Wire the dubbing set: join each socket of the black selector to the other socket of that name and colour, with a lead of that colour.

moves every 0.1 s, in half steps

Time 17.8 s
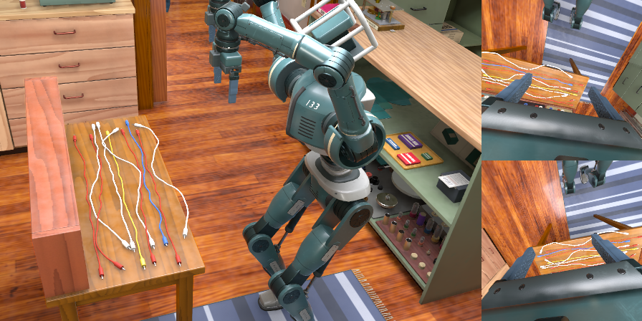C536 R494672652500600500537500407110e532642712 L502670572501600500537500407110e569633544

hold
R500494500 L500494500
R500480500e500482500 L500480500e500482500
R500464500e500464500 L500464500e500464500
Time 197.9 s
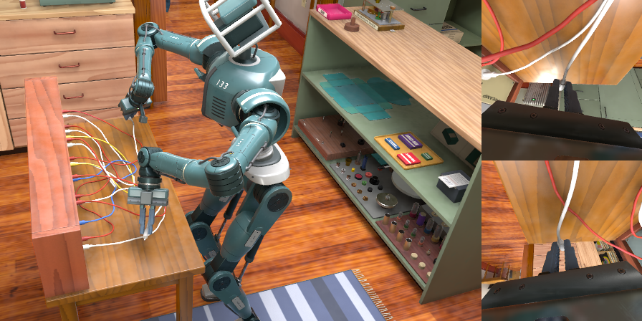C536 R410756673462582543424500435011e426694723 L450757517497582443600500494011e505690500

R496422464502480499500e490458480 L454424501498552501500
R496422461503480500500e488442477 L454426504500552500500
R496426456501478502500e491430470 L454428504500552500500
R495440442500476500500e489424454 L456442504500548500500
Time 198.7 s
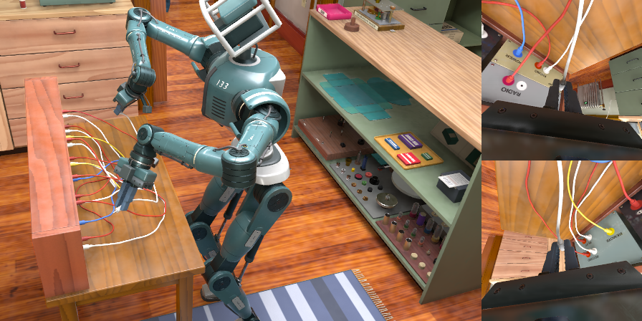C536 R407735643449582527454501411011e419672701 L433737519464582456578500437011e513682499

R490500369498462501500e481496402 L470494502501524502500
R490500369497462500500e489500407 L471496504501524502500
R491500368497464500500e494502410 L472496503500524500500
R490500367498464501500e500506411 L472496503500524500500
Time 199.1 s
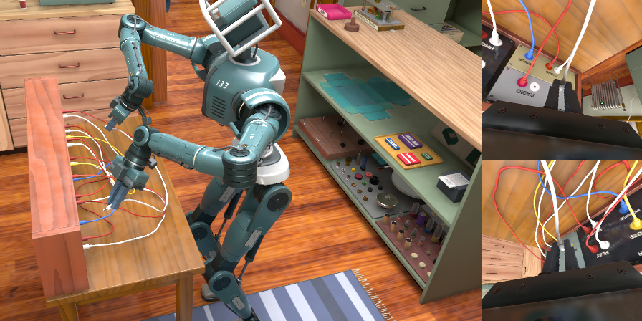C536 R405735615444582513478500402011e416672681 L427736520457582463566501425011e513681499

R488502368498462501500e506506412 L471496504500524500500
R490502369498462501500e506520419 L472496503500524500500
R490500369497462500500 L471496504500524500500
R491502368499464498500 L472496503501524502500
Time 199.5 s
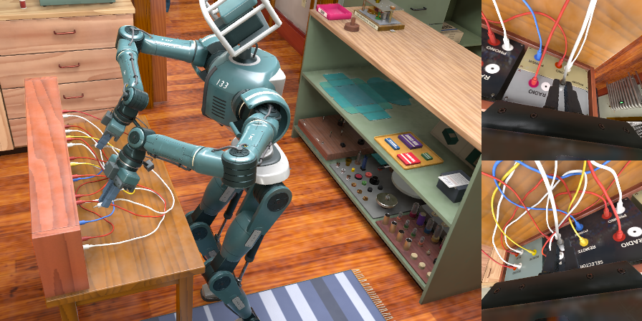C536 R403735588443582497505500400011e418675663 L421735520451582471552501414011e513681499

R491500368498464501500 L472496503501524502500
R492500370498464501500 L472496503500524500500
R491500375498466501500e531518423 L471498504500522500500
R489504392498474501500e533520429 L472504503500516500500
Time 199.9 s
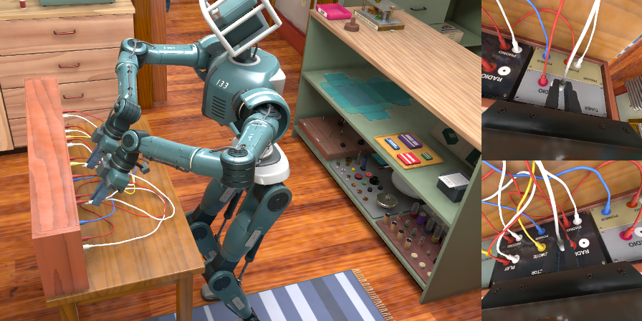C536 R401735561445582484529500404011e423679646 L415734521447582480537501407011e512682499

R490510414498482501500e531522441 L474510502500510500500
R487518445 L477520499500506500500
R486524473 L482524498
R489524491 L489522498
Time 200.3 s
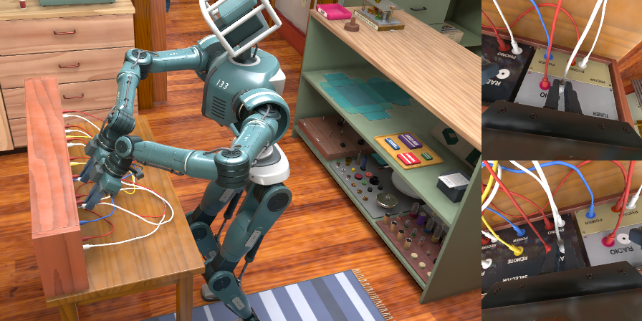C536 R399739551446582480534500406011e428684636 L411738521446582482534501406011e509683500

R492518496 L494516499
R496508501500500500500 L497508500
hold
R498500501 L500500500
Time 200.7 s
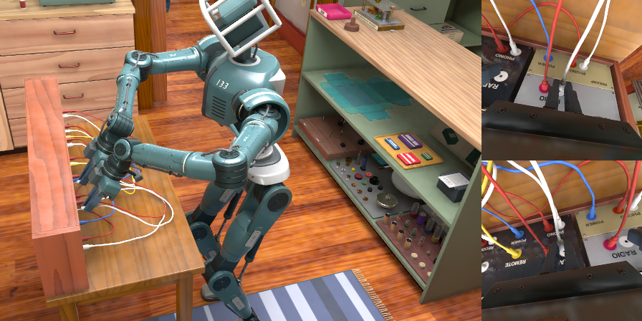C536 R399741551446582480534500406011e428685636 L410740521446582482534501406011e508684500

hold
hold
R496502498 L496500498
R492502496 L492502496
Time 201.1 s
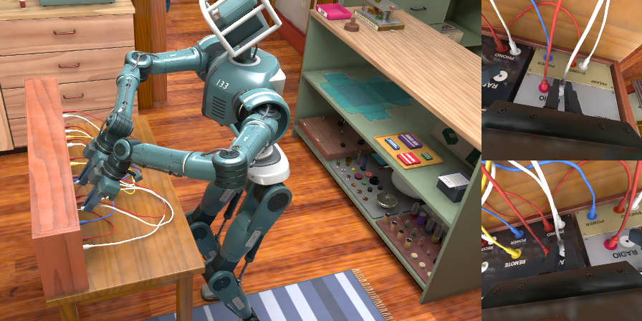C536 R398741550446582480534500406011e428686636 L410740520446582482534501406011e508684500

R488502494 L488504494
R484502495 L485504493
R481502494 L483500493500498500500
R476502495 L477500492498498501500
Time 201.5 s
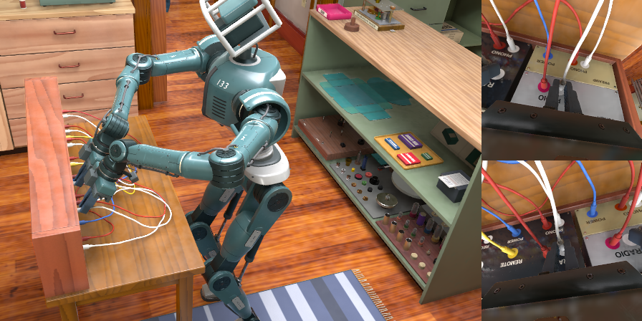C536 R396741549447582480534500406011e429687635 L407741520446582482534501406011e505684501

R466502495498500504500 L472500488
R458502496497500507500 L467498485498500504500
R453502497 L466498483497500507500
R450504496 L463498483
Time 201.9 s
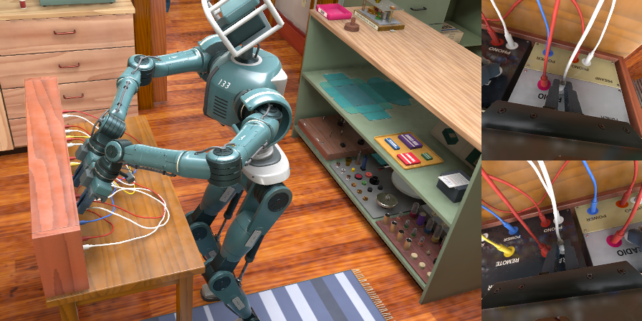C536 R393741549447582479535499406011e430688634 L405741519447583482534501406011e503684502

L469498485
R457502499
hold
hold
R477502499498502504500 L484498492498500504500
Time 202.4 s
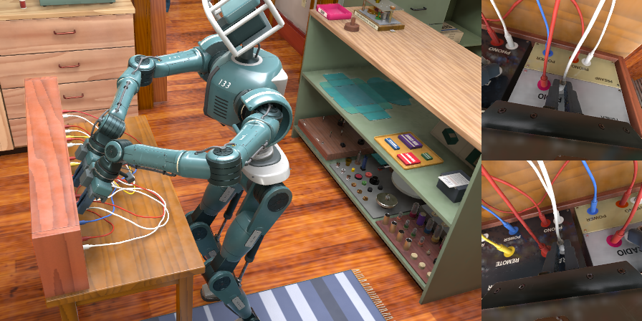C536 R393741549447582479535499406011e430689634 L405741519447583482534501406011e502684502

R496502501500500500510e497490502 L498500497498500501510
R500500500500500500506e500486503 L502500499500500500506
Re500496500
hold
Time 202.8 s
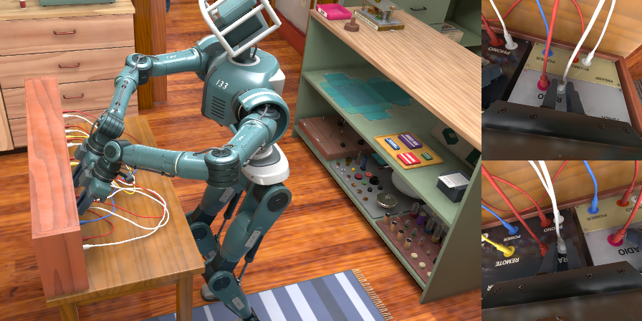C536 R393741549447582479535499406017e429687634 L405740518447583482534501406017e503684501

hold
R500498500 L501496502
R504488502 L504488502
R512476506 L512476503
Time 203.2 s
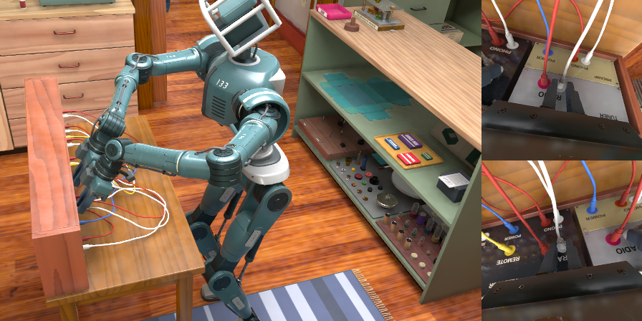C536 R394740549447582479535499406017e429687634 L406739519447583482534501406017e504684501

R520466510 L521468505
R534460520 L539462506
R547454530500500500533 L555460507500500500533
R558450539e487454534 L569458507e558486488
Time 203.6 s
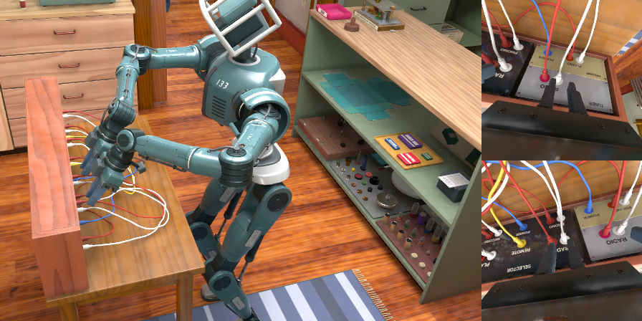C536 R402731554447582479535499407027e427681639 L415731520447583481534501406027e511682499

R563448546e490450537 L576454507
R562444549e491454536 L580448504
R560442548e495456534 L576444502
R556442546e498456531 L570444501
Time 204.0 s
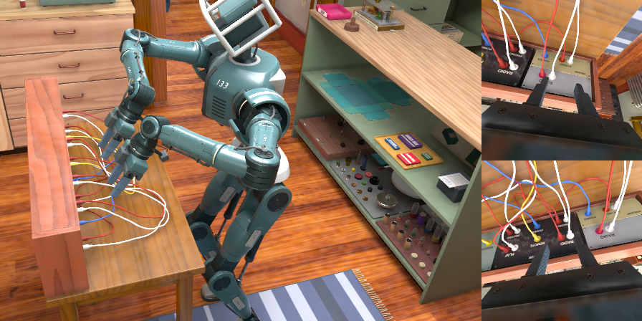C536 R415719564447582479536499407050e425671647 L431720521446582481534501406050e526680497

R550448543 L564448500
R536460533 L549460499
R522474521 L532474499
R511488509 L514488499
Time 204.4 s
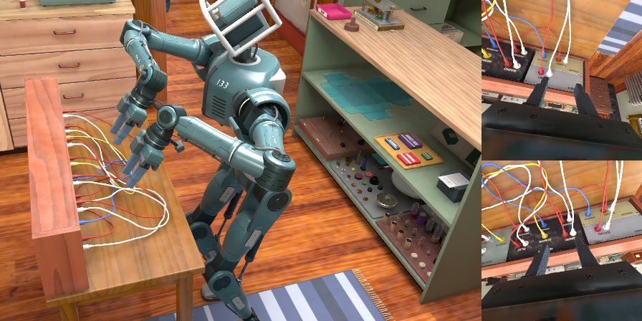C536 R422712570447582479536499407050e425665651 L440712521447582481534500406050e535681497

hold
hold
hold
hold
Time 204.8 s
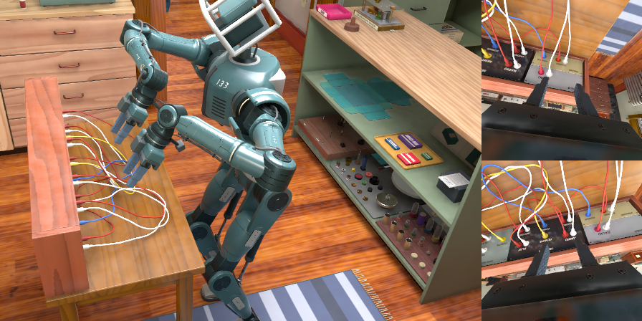C536 R422712570447582479535499406050e425665652 L440712521447583481534500406050e535681497

R500500500
hold
hold
hold
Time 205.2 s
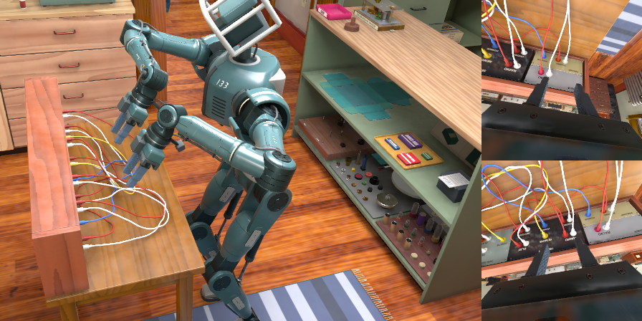C536 R422712570447582479535499406050e425665652 L440712521447583481534500406050e535681497

done
